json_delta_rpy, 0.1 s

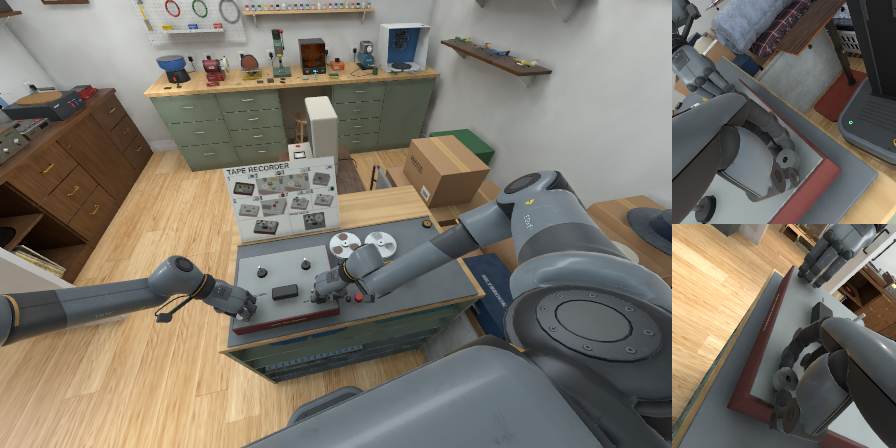R 406 -102 66, 0 0 -100, 27 96 1, 9, tips 16 28 107, 25 62 109, 6 44 65, -13 42 57. L 439 160 83, 0 1 -100, 42 91 1, 17, tips 16 -30 123, 25 -65 125, 6 -62 124, -14 -59 121. Base. Head -19 49. Camera 124 -28 754, 62 -22 -75, -33 -94 0

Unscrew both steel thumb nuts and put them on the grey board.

{"right": {"position": {"x": 0.1, "y": 0.6, "z": 0.0}, "rotation": {"roll": 0.0, "pitch": -0.4, "yaw": 6.5}, "grip": 0.00}, "left": {"position": {"x": 0.5, "y": -0.2, "z": 0.1}, "rotation": {"roll": -0.3, "pitch": 0.4, "yaw": 6.6}, "grip": 0.02}}
